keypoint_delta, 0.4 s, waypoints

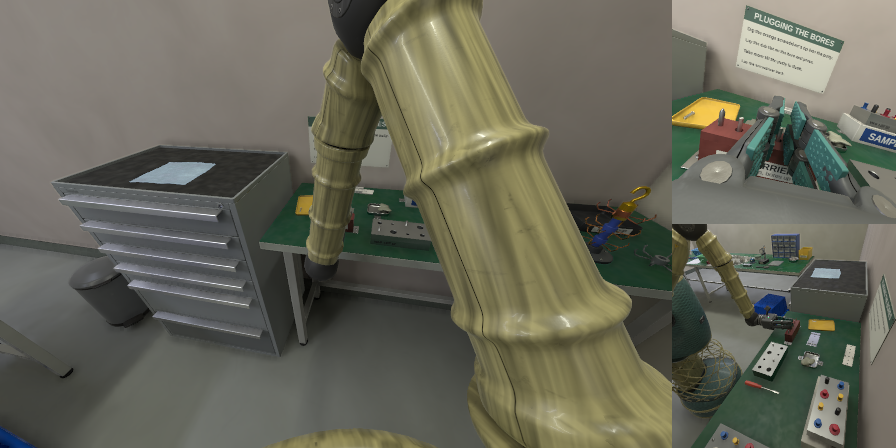R 3 385 632, 17 -8 98, 99 0 -17, 11. Base. Camera 466, 0 57 82, 100 0 0

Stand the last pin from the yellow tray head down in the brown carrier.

R500498500493500502508500499 B500500500
